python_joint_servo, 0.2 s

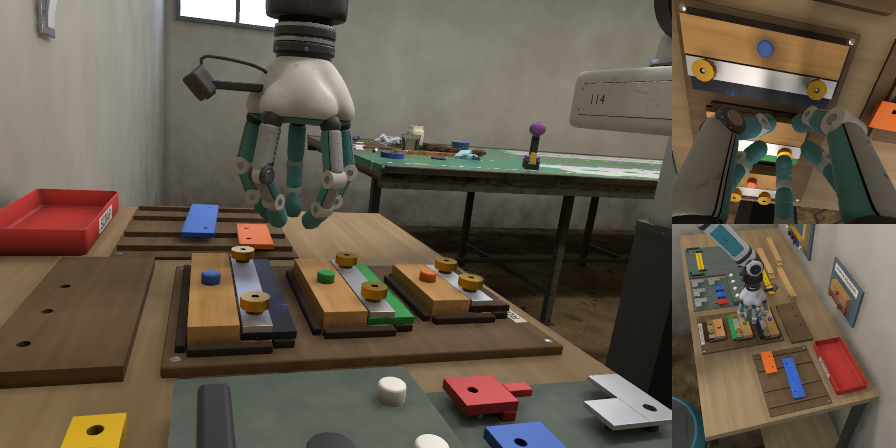R joints -5 38 104 0 38 137, 588 44 88, 0 0 -100, -68 -73 0, 37, tips 0 -27 147, 25 -8 146, 16 21 146, -16 21 146, -25 -8 146. Torso joints 782. Base. Camera 672 543 195, -24 -94 -23, -97 23 8
arm.servo_j([-0.081, 0.662, 1.811, 0.004, 0.670, 2.398])
arm.gripper.move(0.037)
arm.move_thumb(0.000, -0.027, 0.147)
arm.move_index(0.025, -0.008, 0.146)
arm.move_middle(0.016, 0.021, 0.146)
arm.move_ring(-0.016, 0.021, 0.146)
arm.move_little(-0.025, -0.008, 0.146)
torso.move(0.782)
base.move(0.000, 0.000, 0.000)

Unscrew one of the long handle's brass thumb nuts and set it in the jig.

arm.servo_j([-0.070, 0.684, 1.798, 0.004, 0.662, 2.632])
arm.move_thumb(0.000, -0.026, 0.147)
arm.move_index(0.026, -0.008, 0.146)
arm.move_middle(0.016, 0.022, 0.146)
arm.move_ring(-0.016, 0.022, 0.146)
arm.move_little(-0.025, -0.008, 0.147)
